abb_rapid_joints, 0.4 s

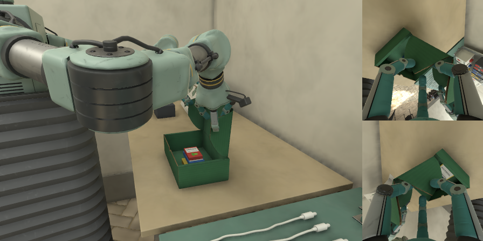R joints 69 63 -67 107 -115 76 21, 536 -273 212, 34 41 -84, -94 10 -33, 38, tips 0 -27 146, 25 12 147, -23 13 147. L joints 71 16 -65 90 -136 90 24, 569 -58 212, 21 -49 -85, 93 -18 33, 39, tips 0 28 147, 24 -13 147, -23 -13 146. Torso joints 420. Base. Camera 194 -819 441, 37 87 -34, 92 -40 -3
T_ROB_R: MoveAbsJ [68.9,62.8,-67.1,106.8,-114.6,75.9,21.0], vmax, fine, tool0;
T_ROB_R: g_MoveTo 38.0;
T_ROB_R: Set_thumb [0.0,-26.7,145.9];
T_ROB_R: Set_index [24.8,12.4,146.9];
T_ROB_R: Set_middle [-23.0,13.2,146.8];
T_ROB_L: MoveAbsJ [70.7,16.5,-65.4,90.1,-135.9,89.9,24.4], vmax, fine, tool0;
T_ROB_L: g_MoveTo 38.8;
T_ROB_L: Set_thumb [0.0,28.4,147.4];
T_ROB_L: Set_index [23.8,-12.8,146.8];
T_ROB_L: Set_middle [-23.1,-13.4,146.3];
Set_torso [420.4];
Set_base [0.0,0.0,0.0];

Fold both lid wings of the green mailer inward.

T_ROB_R: MoveAbsJ [71.6,65.5,-71.3,108.0,-116.3,74.5,-7.0], vmax, fine, tool0;
T_ROB_R: g_MoveTo 33.5;
T_ROB_R: Set_thumb [0.0,-26.7,146.9];
T_ROB_R: Set_index [16.7,13.4,144.9];
T_ROB_R: Set_middle [-23.4,13.1,146.8];
T_ROB_L: MoveAbsJ [75.0,20.4,-72.7,92.6,-133.1,85.3,-0.4], vmax, fine, tool0;
T_ROB_L: g_MoveTo 34.0;
T_ROB_L: Set_thumb [0.0,27.6,146.9];
T_ROB_L: Set_index [17.4,-12.8,145.2];
T_ROB_L: Set_middle [-23.1,-12.8,146.3];
